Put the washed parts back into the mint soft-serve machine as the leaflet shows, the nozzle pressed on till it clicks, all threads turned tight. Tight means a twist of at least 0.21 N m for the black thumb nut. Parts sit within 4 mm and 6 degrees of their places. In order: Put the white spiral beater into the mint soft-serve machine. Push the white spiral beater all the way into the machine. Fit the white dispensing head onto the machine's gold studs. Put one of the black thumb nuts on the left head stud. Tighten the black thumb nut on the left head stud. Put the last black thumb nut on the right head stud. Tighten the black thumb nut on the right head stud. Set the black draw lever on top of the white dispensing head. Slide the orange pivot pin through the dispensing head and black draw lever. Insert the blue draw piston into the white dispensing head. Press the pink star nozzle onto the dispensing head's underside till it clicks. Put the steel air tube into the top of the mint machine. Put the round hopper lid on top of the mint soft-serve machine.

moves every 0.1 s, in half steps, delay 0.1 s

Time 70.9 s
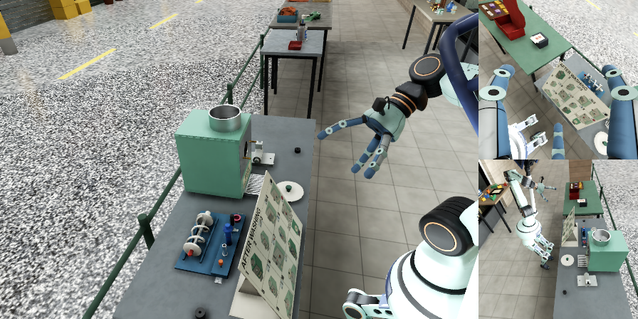C536 R558611397431565468477523595142t500418647i571541647m429541647e647575344

hold
B503498503
B511493511
B521485521
B531479531
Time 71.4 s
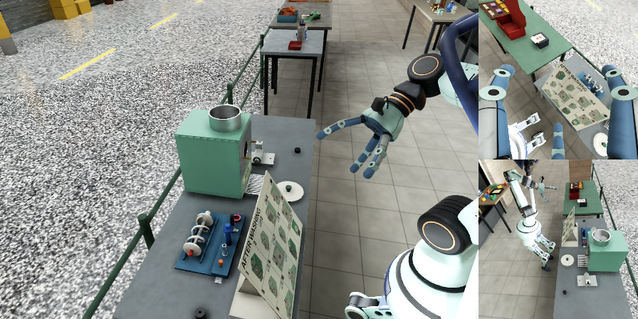C536 R556610399432565466475523594142t500418647i571541647m429541647e646575350

B539474539
B544471544
B546470546
B546470547
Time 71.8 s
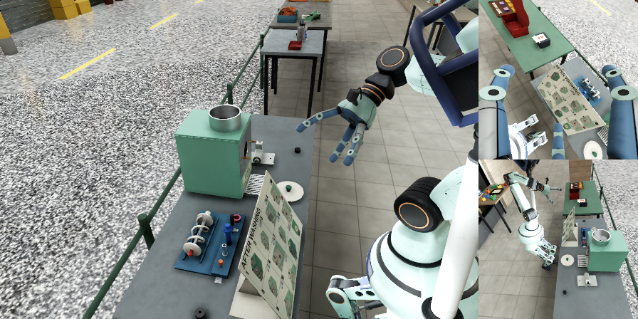C536 R545611411437565457463523590142t500418647i571541647m429541647e641575373

B543472543
B538475538
B530480530
B520487520
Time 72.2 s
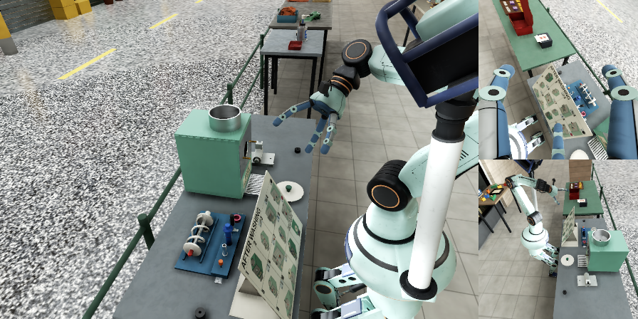C536 R533611421443565450453524585142t500418647i571541647m429541647e633575393

B510494511
hold
hold
hold
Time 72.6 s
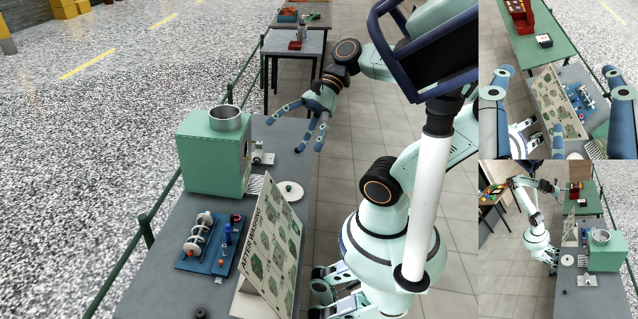C536 R532611421444565449451523584142t500418647i571541647m429541647e632575396

hold
hold
hold
hold
R489512509503494501500t500508500i493496500m507496500
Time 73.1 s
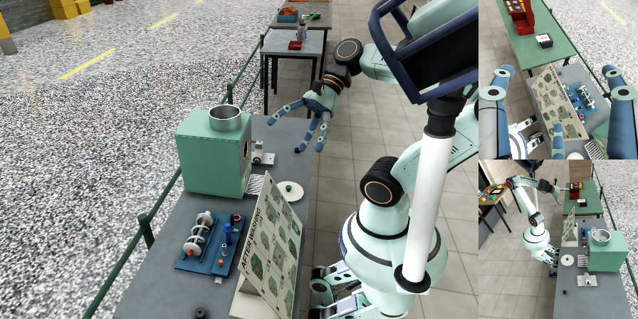C536 R532611421444565449451523584142t500418647i571541647m429541647e632575396

R474526520507488500500t500512500i490494500m510494500
R457542533513482502500t500511500i490494500m510494500
R442556543516476504500t500509499i491495499m509495499
R430570551519470505500t500506500i491495500m509495500
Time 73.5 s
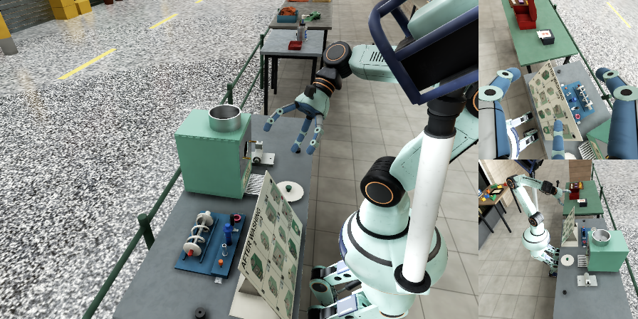C536 R525617426448568448442517579124t500430647i560535647m440535647e623568407

R422578553525466506500t500505500i490495500m510495500
R418586550526464508500t500505500i490494500m510494500
R417588551527466510500t500507500i490494500m510494500
R417588551528466512500t500508500i490494500m510494500
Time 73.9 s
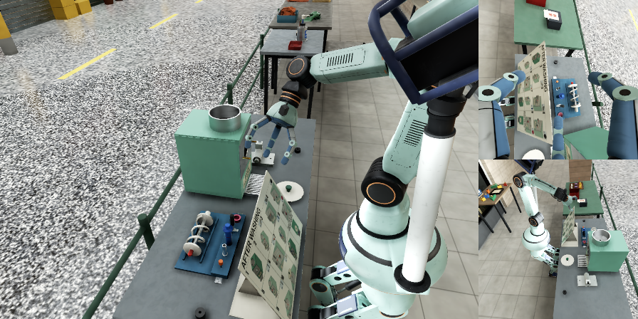C536 R509635437459574447422502563102t500437647i549529647m451529647e600563426

R419588548528466512500t500508500i490494500m510494500
R420590545528466512500t500508500i490494500m510494500
R421590544527468514500t500508500i490494500m510494500
R420592545527468514500t500509500i489494500m511494500
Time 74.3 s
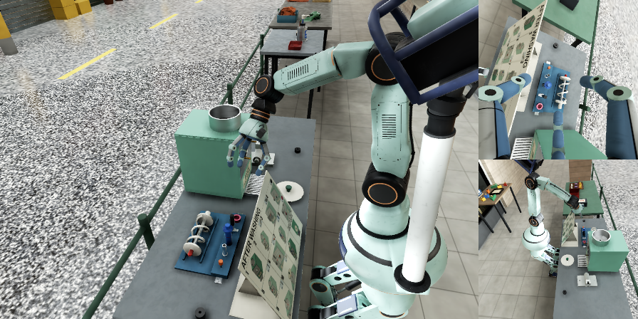C536 R491655448466581452409485538078t500447647i538522647m462522647e577567440

R421592544529468513500t500510500i490495500m510495500
R425592542528468516500t500512500i495497500m505497500
R427594541528466516500t500512500i496498500m504498500
R428600540528466516500t500512500
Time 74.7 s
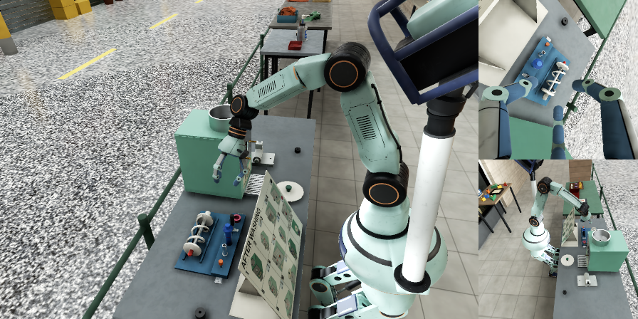C536 R474676457469586461405470509055t500459647i528517647m472517647e557577449

R432600538528470516500t500510497i486492495m514492495
R437600535527472514500t500504500i500499500m500499500
R447598529522476513500i502501500m498501500
R466586520515484510500
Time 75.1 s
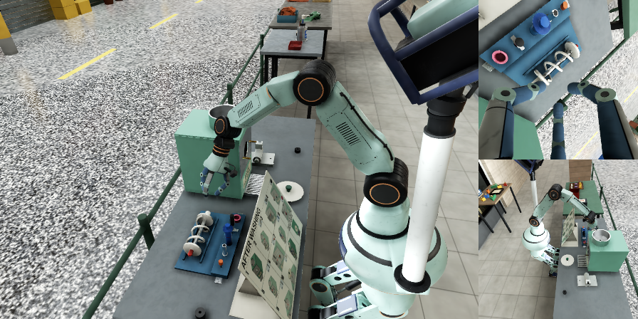C536 R460698465468590470410462480038t500470646i522513645m478513645e541591455

R482572513510492506500
R492558507
R498544501
R500524500
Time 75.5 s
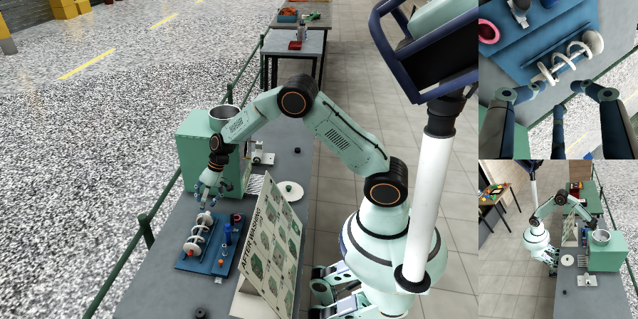C536 R456713468467590473413460472046t500469647i527515646m473515646e535598458

hold
hold
hold
hold
R508512498
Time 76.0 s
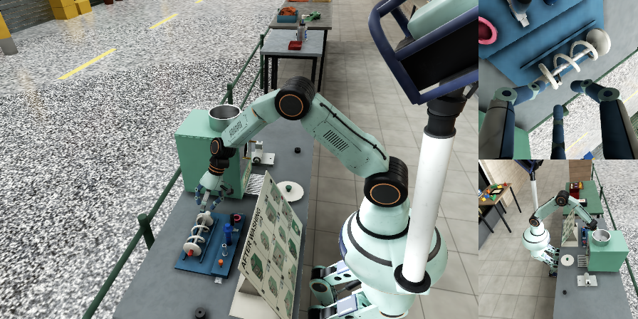C536 R456715468467590473413460473046t500469647i527516646m473516646e534599458

R516526495
R511536496
R502540499
R496540500
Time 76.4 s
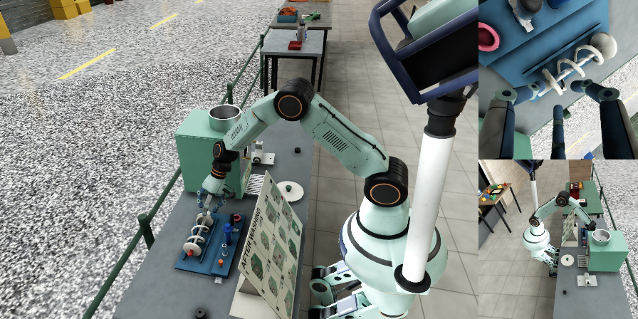C536 R459721467467590473413460473046t500469647i527516646m473516646e532602459

R492540502t500505500i496498500m504498500
R491530501
R494522501t500506500
Rt500505500i496498500m504498500
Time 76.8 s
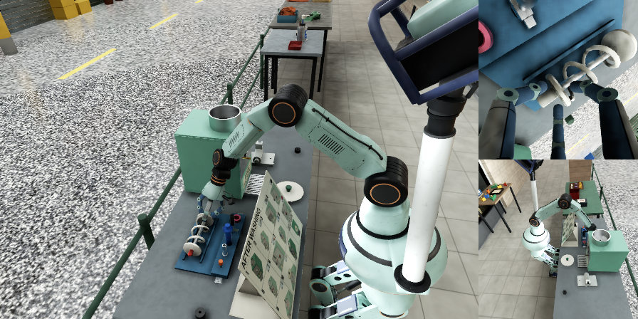C536 R457728467467590473413460473039t500473647i524514646m476514646e529607460

R498504501t500505500i496498500m504498500
R500500500t500505500i496498500m504498500
Rt500505500i496498500m504498500
Rt500505500i496498500m504498500
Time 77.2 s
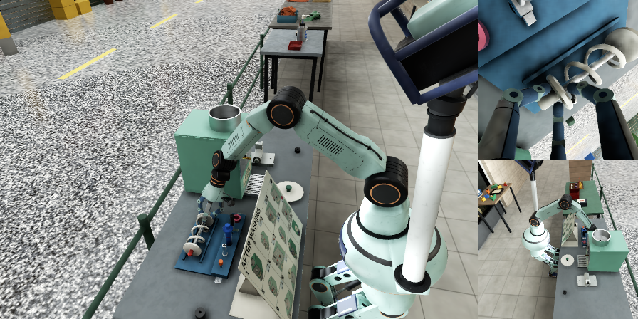C536 R457729467467590473413460473029t500479647i520512646m480512646e529607460

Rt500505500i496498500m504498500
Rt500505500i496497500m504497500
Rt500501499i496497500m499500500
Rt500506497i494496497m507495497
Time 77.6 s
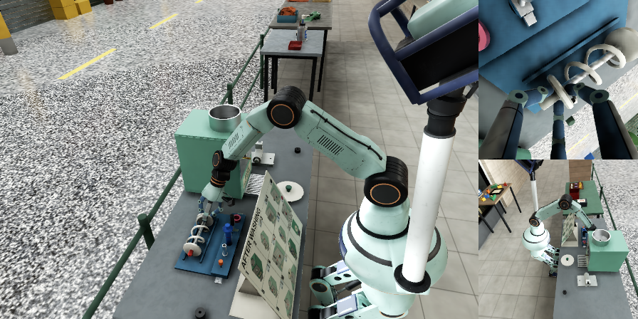C536 R457729467467590473413460473020t500483646i516509647m483510646e529607460

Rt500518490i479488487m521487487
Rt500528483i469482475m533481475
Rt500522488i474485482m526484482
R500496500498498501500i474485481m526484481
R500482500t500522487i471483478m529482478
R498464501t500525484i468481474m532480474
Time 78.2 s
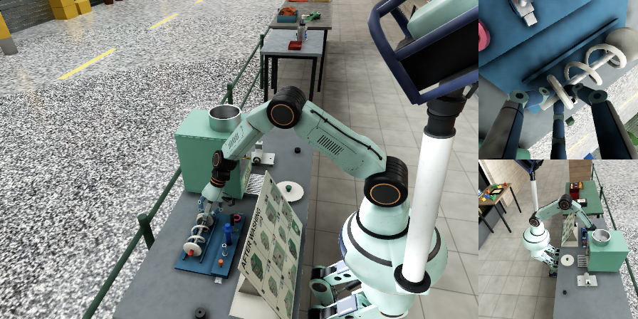C536 R457728467467590473413459472017t500486645i515509646m485510646e529606460

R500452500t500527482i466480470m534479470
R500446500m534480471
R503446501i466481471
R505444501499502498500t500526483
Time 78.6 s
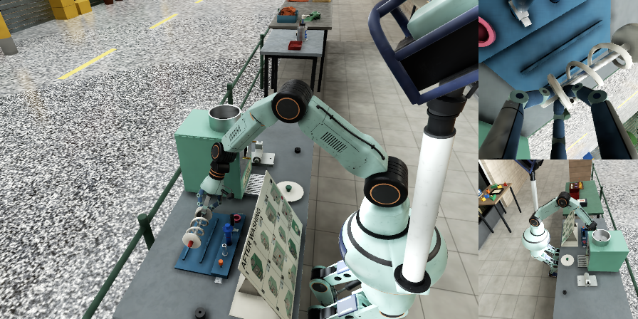C536 R457717467467590473413460472015t500487645i514508645m486510646e534600458

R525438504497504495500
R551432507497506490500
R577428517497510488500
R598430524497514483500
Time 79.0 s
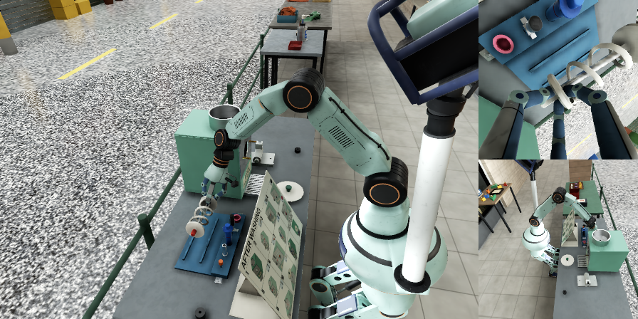C536 R467703469471592474409465477015t500487645i514508645m486510646e544588456

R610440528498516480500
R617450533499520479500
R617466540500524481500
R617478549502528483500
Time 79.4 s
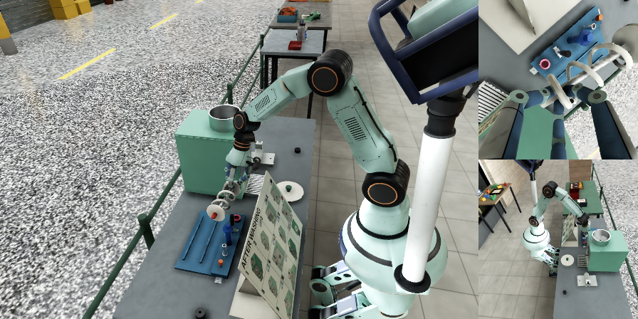C536 R492692477480595478403478491015t500487645i514508645m486510646e559577453

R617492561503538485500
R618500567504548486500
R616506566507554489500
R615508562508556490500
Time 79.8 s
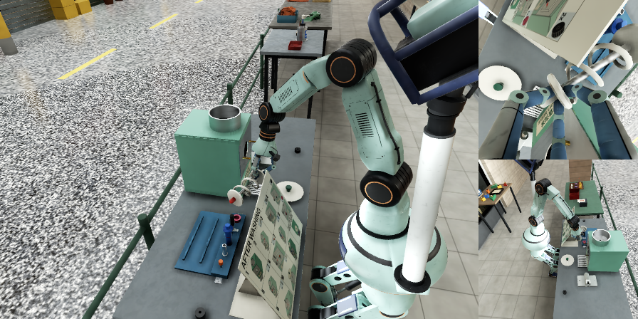C536 R517692490483598487404486524015t500487645i514508645m486510646e570571451

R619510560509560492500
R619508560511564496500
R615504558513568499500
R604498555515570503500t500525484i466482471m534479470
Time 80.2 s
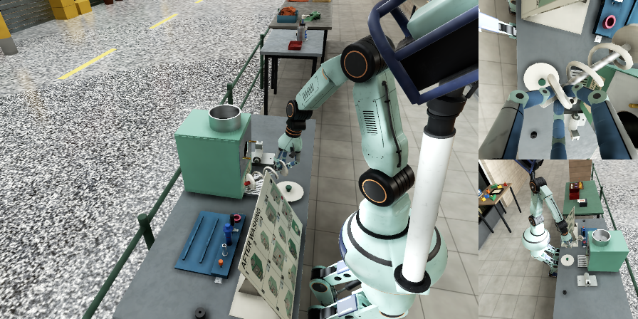C536 R542693503484599503424485564015t500487645i514508645m486510646e579568448

R577486552517572509500
R540476548515564514500
R501472541512550516500
R469476530508532514500
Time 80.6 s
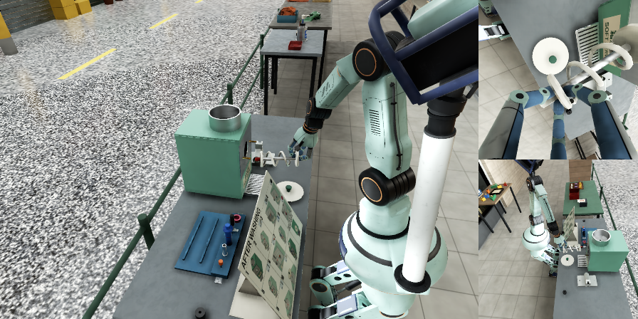C536 R552689514481596522463472589015t500487645i514508645m485509646e583566444

R456486519505516509500
R460496512
R477498504
R493498500
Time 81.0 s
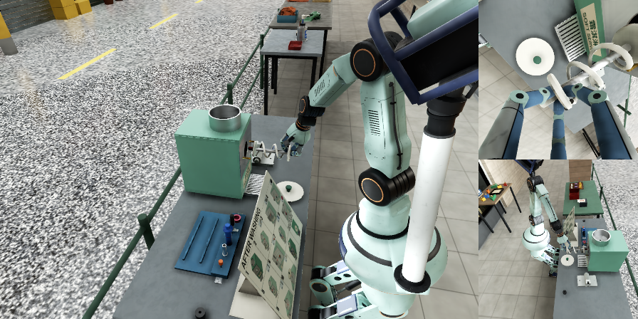C536 R544688517480595525470470590015t500487645i514508645m485509646e581567445

hold
hold
R487496498500502500500
R476494498499504498500
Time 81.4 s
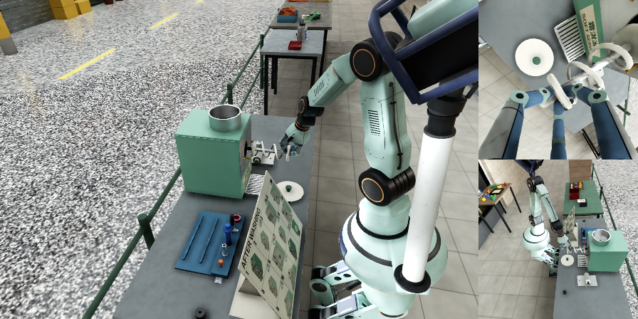C536 R543688517480595525470470591015t500487645i514508645m485509646e581567445

R468494498498504497500
R468496498498504497500
R467498503
R466498506
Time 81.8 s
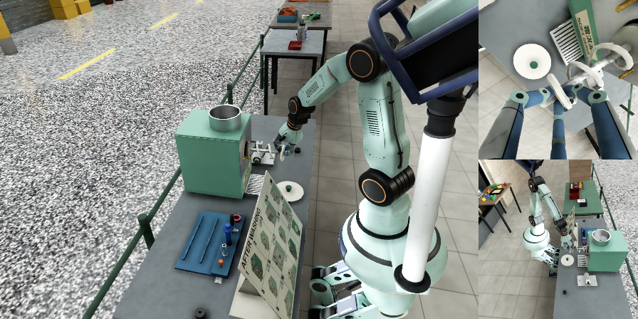C536 R536687517484596525472472592015t500487645i514508645m485509646e579568447

R458498508
R448500510
R444500512
R444500512
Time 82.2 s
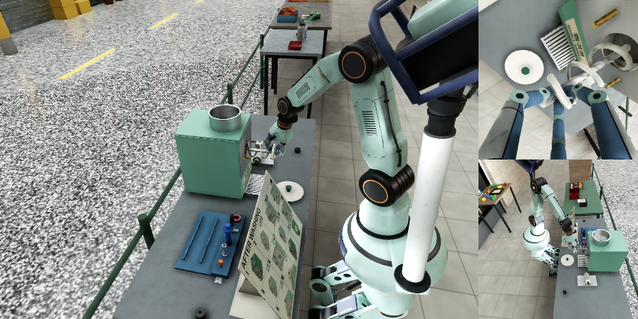C536 R526687519484596525472472592015t500487645i514508645m485509646e574570451

R444498512t500524485i466483471m534479469
R446498511
R457500509
R471500506
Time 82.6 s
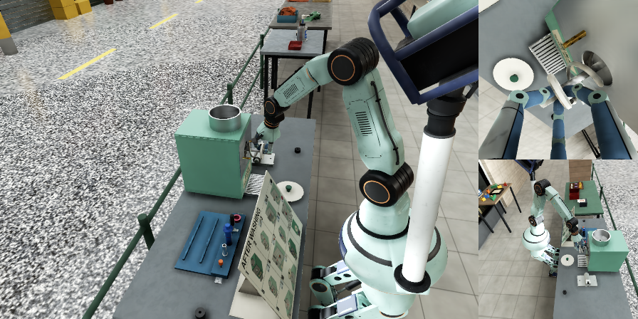C536 R515687522484596525472472592015t500487645i513509645m485509646e569573455

R485498502
hold
hold
hold
hold
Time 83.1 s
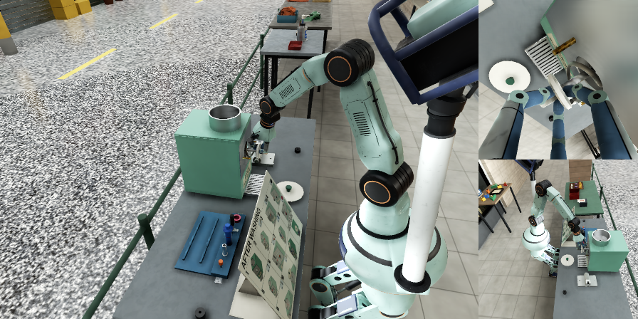C536 R513687522484596525472471592015t500487645i513509645m485509646e568573455

R500500500t500513494i480491488m520488487
Rt500501500i499500500m501500500
Rt500498500i502501500m498501500
R500498500500500500500t500496500i503502500m496503500
Rt500487500i509505499m489506500
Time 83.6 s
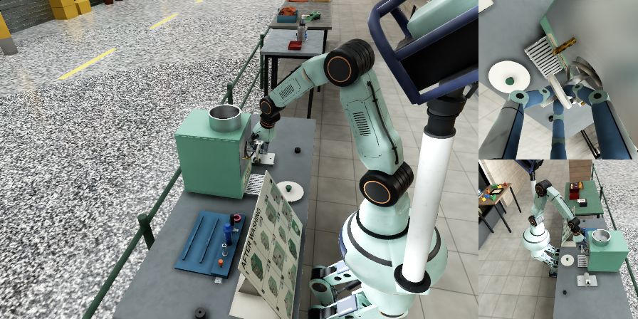C536 R513687522483595525472471592017t500486645i515510646m485509646e568573455

Rt500482501i513507500m488507501
Rt500485501i510505501m492504501
Rt500493501i505502501
Rt500499500
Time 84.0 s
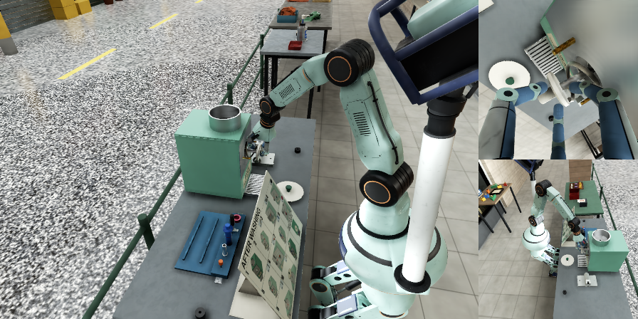C536 R513687522484595525472471592044t500470646i526515646m474515646e568573455

Rt500501500
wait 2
R498484497
R494468494t500504500i496498500m505497500
R493460492
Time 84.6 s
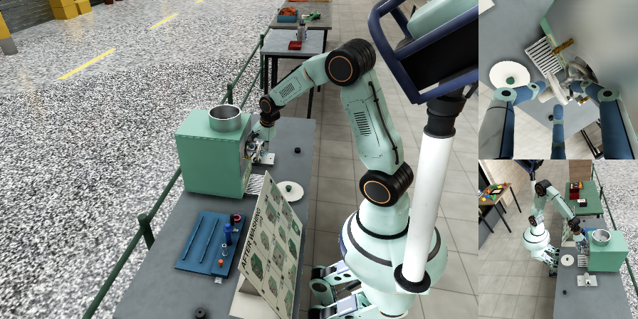C536 R513684522484595525472471592044t500469646i526515646m474515647e569572454

R497458495504498500500t500504500i496498500
R519460505519490500500t500504500i496498500m505497500
R547466516535482500500t500504500i496498500m505497500
R566486529545472501500t500504500i496498500m505497500
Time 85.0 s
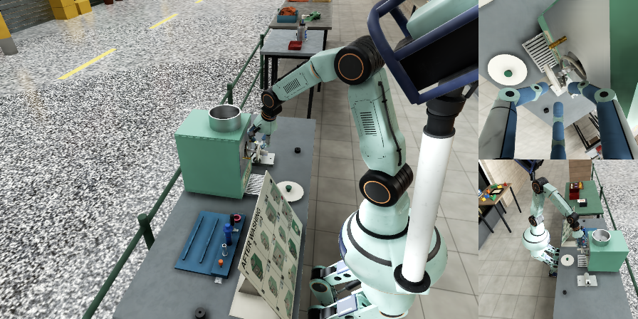C536 R517675523481591536466459585032t500475646i521513646m480511647e576569447

R568508532549464504500t500504500i496498500m505497500
R546516519533470504500t500504500i496497500m505497500
R525512506515482503500t500504500i496497500m505497499
R518506510510490501500t500504500i496497500m505497499
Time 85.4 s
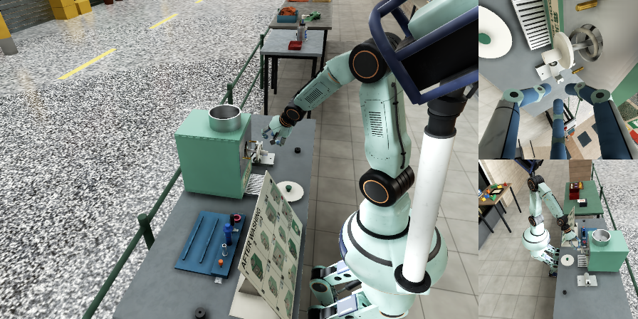C536 R527677528469579552451440563021t500480646i517510646m486508647e580567444

R517508509508490502500t500504500i496498500m505497500
R514512501504486502500t500504500i496498500
R514512501504486502500t500504500i496498500m503498500
R515510503505488501500t500504500i496497500
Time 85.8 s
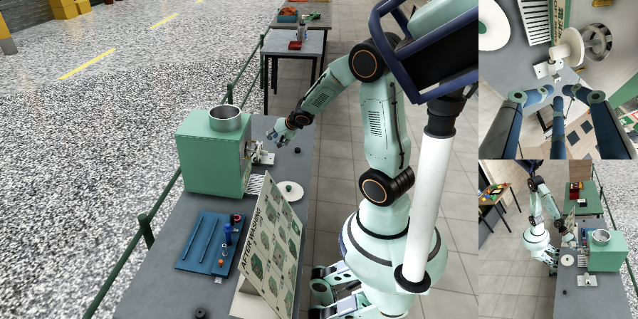C536 R530679529463576553447436556011t500484646i513507647m490506647e580567445

R515510505507488500500t500504500i496497500
R520516502508480505500t500504500
R533532497511462510500t500503499i496498498m505497498
R533546485509446516500t500511494i485492490m516491490
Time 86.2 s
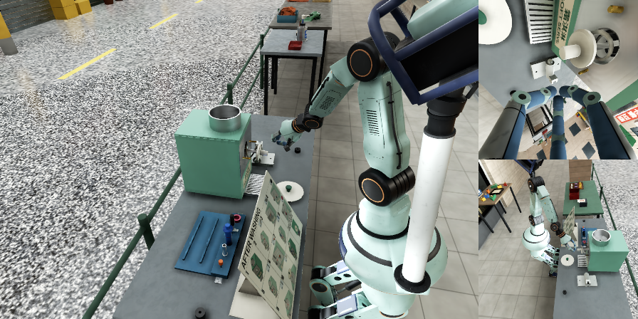C536 R534683529451571550441431541004t500489646i509505646m492505646e580568450

R520552472504440523500t500504498i494497497m505497497
R498546464500444528500t500511495i485492491m513493491
R476534468498456529500t500507497i490495495m509495494
R463522477500470523500t500501500i498500499m501500499
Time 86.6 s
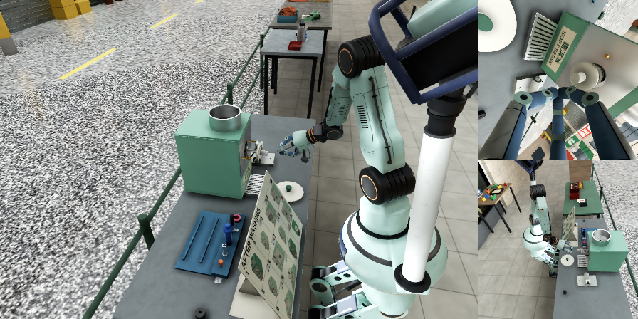C536 R533693521423558525444419517000t500492645i506503645m494503645e579576472

R460510491500484512500t500498502i503502502m497502502
R462500502500494504500m497502502
R465496507m498501501
R466496509
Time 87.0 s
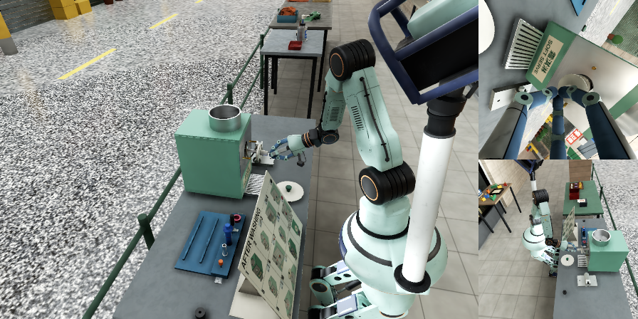C536 R525694521418554519448416513003t500490647i508504646m492504646e576579476

R464496510i500501500m500501500
R461496509
R463496508
R463498508
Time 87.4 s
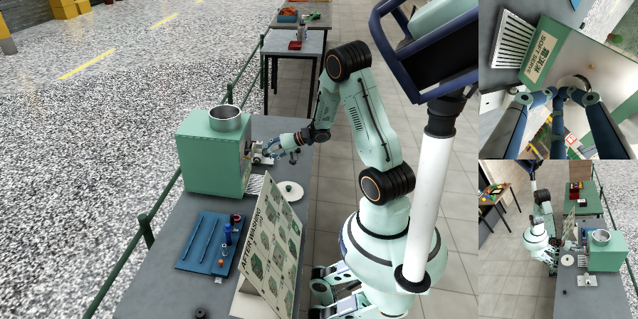C536 R517693522418554519447416513003t500490647i508504646m492504646e573580475

R463496508
R463496508498500501500
R466498509
R464498510
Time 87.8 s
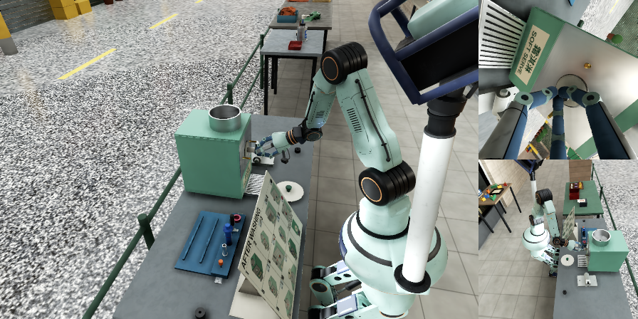C536 R509692524418554519448416513002t500490647i508504646m492504646e569581474

R467498508
R474498504
R488498503
hold
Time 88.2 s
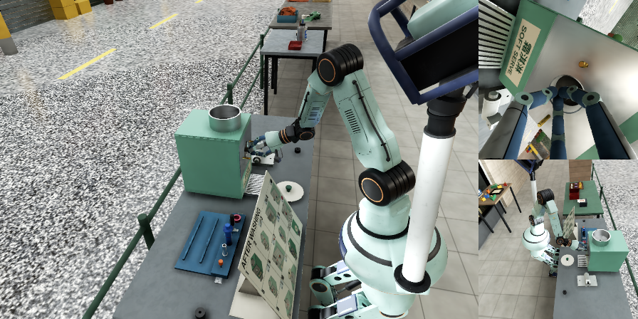C536 R504692525418554519448416513003t500490647i508504646m492504646e567582474

hold
hold
hold
R496500500
R490500503
